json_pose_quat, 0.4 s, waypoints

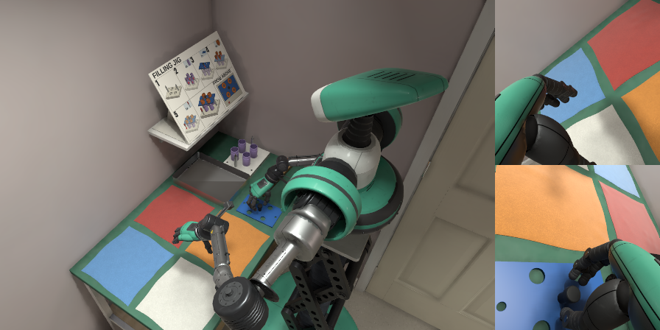R 334 -103 39, -1 1 -100, 54 84 1, 36, tips 15 21 124, 24 72 125, 6 72 125, -10 40 66, -22 39 59. L 378 277 204, 0 0 -100, -100 0 0, 96, tips 15 12 123, 21 -106 124, 4 -106 125, -13 -107 122, -28 -104 102. Base. Camera -124 797 1273, 36 -62 -70, -86 -51 1
{"right": {"position": [0.334, -0.103, 0.039], "rotation": [0.005, -0.284, -0.959, -0.005], "gripper": 0.036, "thumb": [0.015, 0.021, 0.124], "index": [0.024, 0.072, 0.125], "middle": [0.006, 0.072, 0.125], "ring": [-0.010, 0.040, 0.066], "little": [-0.022, 0.039, 0.059]}, "left": {"position": [0.378, 0.277, 0.204], "rotation": [0.003, 0.707, -0.707, 0.000], "gripper": 0.096, "thumb": [0.015, 0.012, 0.123], "index": [0.021, -0.106, 0.124], "middle": [0.004, -0.106, 0.125], "ring": [-0.013, -0.107, 0.122], "little": [-0.028, -0.104, 0.102]}, "base": [0.000, 0.000, 0.000]}

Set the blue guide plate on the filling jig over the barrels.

{"right": {"position": [0.334, -0.104, 0.038], "gripper": 0.024, "thumb": [0.015, 0.027, 0.124], "index": [0.024, 0.065, 0.125], "middle": [0.006, 0.065, 0.125], "ring": [-0.010, 0.041, 0.066], "little": [-0.021, 0.039, 0.059]}}
